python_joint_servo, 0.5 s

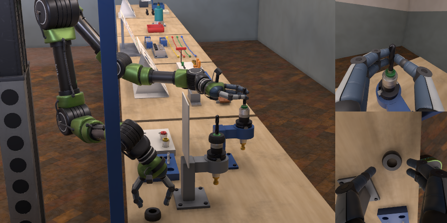R joints 62 4 100 31 -78 129, 342 -594 858, 0 0 -100, -98 17 0, 64, tips 0 -41 145, 12 40 146, -12 40 147. L joints -29 36 55 82 -47 8, 744 -251 1071, 82 -57 -9, -57 -82 -2, 6, tips 0 13 145, 12 -10 145, -12 -10 146. Torso joints 667. Base. Camera 152 -1965 1640, 16 93 -33, 98 -18 -1
right.servo_j([1.085, 0.073, 1.739, 0.547, -1.370, 2.244])
right.gripper.move(0.064)
right.move_thumb(0.000, -0.041, 0.145)
right.move_index(0.012, 0.040, 0.146)
right.move_middle(-0.012, 0.040, 0.147)
left.servo_j([-0.502, 0.623, 0.966, 1.436, -0.814, 0.147])
left.gripper.move(0.006)
left.move_thumb(0.000, 0.013, 0.145)
left.move_index(0.012, -0.010, 0.145)
left.move_middle(-0.012, -0.010, 0.146)
torso.move(0.667)
base.move(0.000, 0.000, 0.000)

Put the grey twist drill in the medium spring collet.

right.servo_j([1.087, 0.066, 1.686, 0.555, -1.319, 2.210])
left.servo_j([-0.503, 0.623, 0.962, 1.438, -0.813, 0.144])
left.gripper.move(0.000)
left.move_thumb(0.000, 0.010, 0.144)
left.move_index(0.012, -0.008, 0.144)
left.move_middle(-0.012, -0.007, 0.145)
